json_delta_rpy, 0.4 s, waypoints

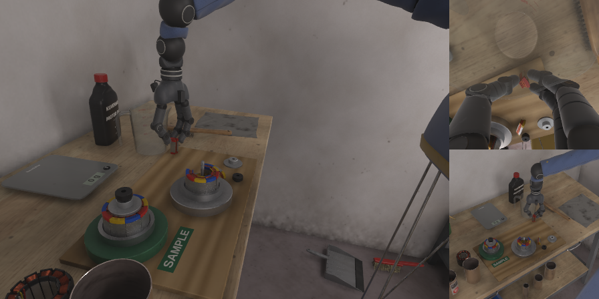R 834 -125 68, 0 0 -100, -42 -91 0, 16, tips 0 -20 176, 15 15 176, -15 22 178. Camera 494 572 399, 21 -88 -43, -96 -27 7

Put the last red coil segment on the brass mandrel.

{"arm": {"position": {"x": 0.6, "y": 0.0, "z": 12.4}, "rotation": {"roll": -0.2, "pitch": 0.0, "yaw": -0.4}, "grip": 0.01, "thumb": {"thumb_x": 0.0, "thumb_y": 5.4, "thumb_z": -1.7}, "index": {"index_x": 0.0, "index_y": -0.8, "index_z": 0.0}, "middle": {"middle_x": 0.0, "middle_y": -7.0, "middle_z": -2.0}}}
